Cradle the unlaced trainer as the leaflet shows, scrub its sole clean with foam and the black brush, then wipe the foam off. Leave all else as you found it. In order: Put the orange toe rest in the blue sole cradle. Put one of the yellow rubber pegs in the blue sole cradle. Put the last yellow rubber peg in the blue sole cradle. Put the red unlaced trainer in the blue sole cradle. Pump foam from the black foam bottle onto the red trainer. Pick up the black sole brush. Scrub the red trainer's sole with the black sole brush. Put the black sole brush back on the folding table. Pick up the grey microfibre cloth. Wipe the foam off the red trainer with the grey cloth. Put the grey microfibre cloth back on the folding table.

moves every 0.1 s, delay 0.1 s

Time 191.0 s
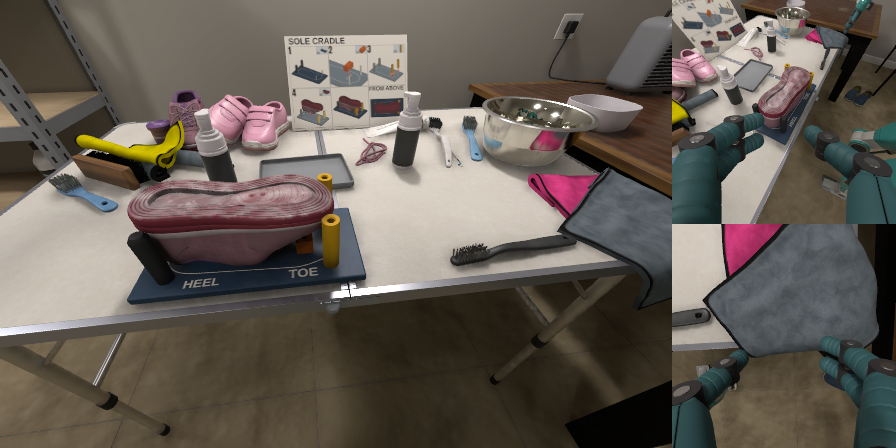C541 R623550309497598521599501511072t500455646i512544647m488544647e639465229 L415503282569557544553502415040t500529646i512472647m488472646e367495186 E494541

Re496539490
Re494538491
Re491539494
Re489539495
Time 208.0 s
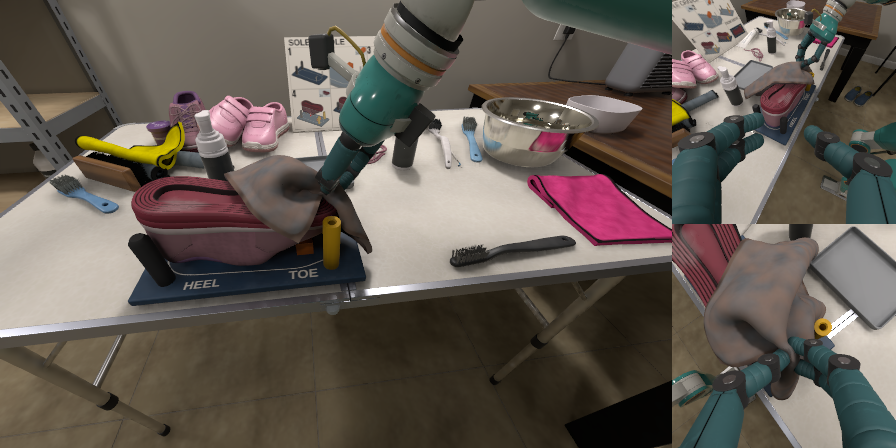C541 R499542314458588522547500588000t500499645i512511650m488517643e592502280 L415504282569557544553502415040t500529646i512472647m488472646e367496186 E494541

R536502504m500496499
R522501502
hold
R500500500
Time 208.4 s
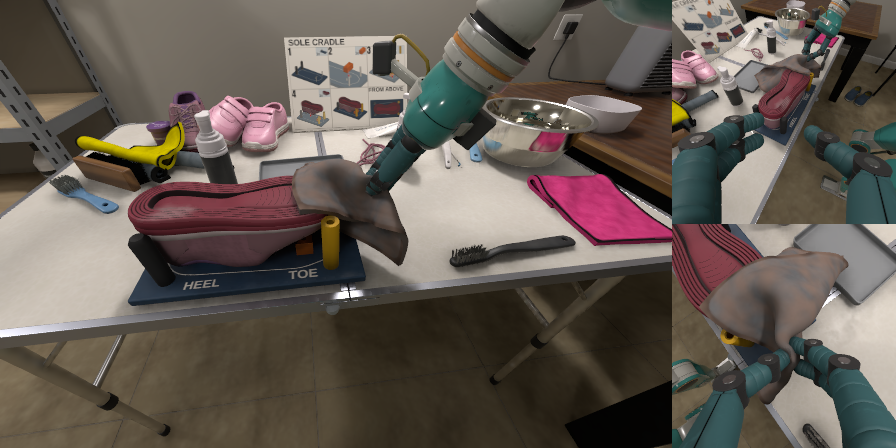C541 R511543315458588522547500588000t500499645i512511650m488517643e604499274 L415504282569557544553502415040t500529646i512472647m488472646e367496186 E494541

hold
hold
hold
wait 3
R500499500
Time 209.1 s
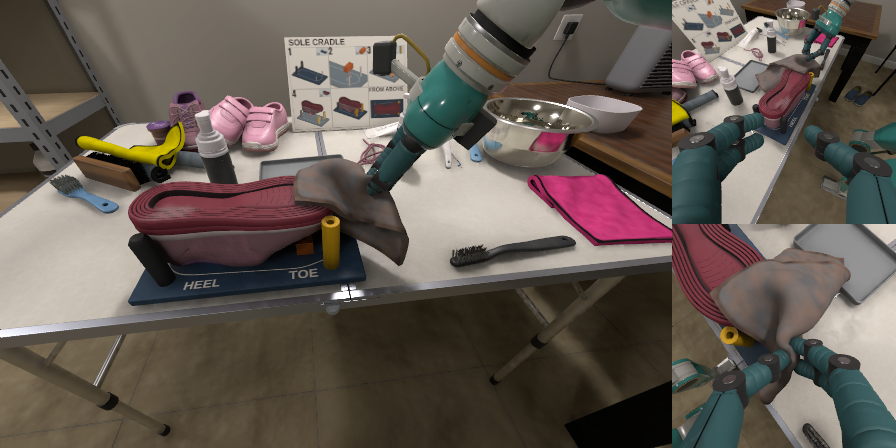C541 R511543315459588522547500588000t500499645i512511650m488517643e604498274 L415504282569557544553502415040t500529646i512472647m488472646e367496186 E494541

R498493500
R496485499
R490477498
R483473497
